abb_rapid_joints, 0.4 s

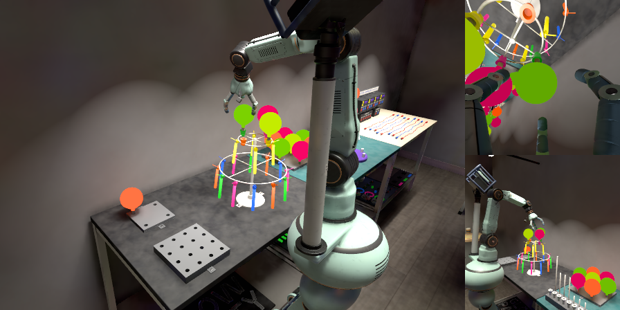R joints -7 -2 103 -28 60 10, 464 -44 1239, 31 -36 -88, 95 19 25, 112, tips 0 -64 146, 55 32 147, -55 32 146. Torso joints 305. Base. Camera -385 866 1579, 63 -65 -42, -70 -71 4
MoveAbsJ [-7.2,-1.9,103.3,-28.1,59.6,10.3], vmax, fine, tool0;
g_MoveTo 111.9;
Set_thumb [0.0,-64.0,146.2];
Set_index [55.4,31.5,146.9];
Set_middle [-55.4,31.9,146.3];
Set_torso [305.4];
Set_base [0.0,0.0,0.0];

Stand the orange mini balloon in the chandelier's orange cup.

MoveAbsJ [-18.7,4.6,102.3,-31.8,58.0,18.8], vmax, fine, tool0;
g_MoveTo 112.3;
Set_index [56.0,31.3,146.5];
Set_middle [-55.9,31.8,146.3];
